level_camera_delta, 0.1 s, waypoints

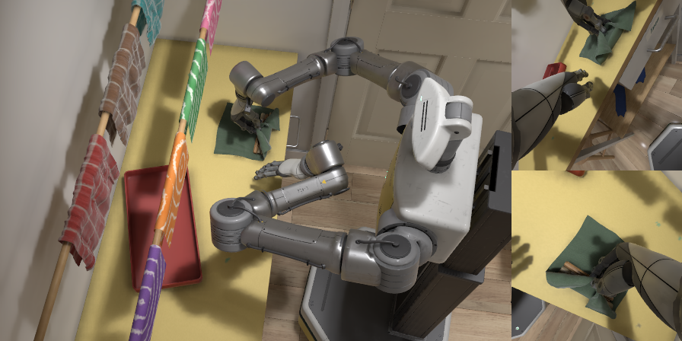R 9 1640 1034, 60 79 -12, -77 62 15, 0, tips 19 51 131, 26 62 136, 6 57 134, -11 55 132. L 112 1631 813, 4 96 -26, 85 -17 -50, 39, tips 30 -105 101, 29 -155 105, 5 -165 110, -19 -156 105. Base. Camera 2441, 0 88 47, 100 0 0

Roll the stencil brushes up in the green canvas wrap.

R500499499500500500501t502519491i497484494m500495498r500501500 L530514533505502501499t500500500i500500500m500500501 B500499500
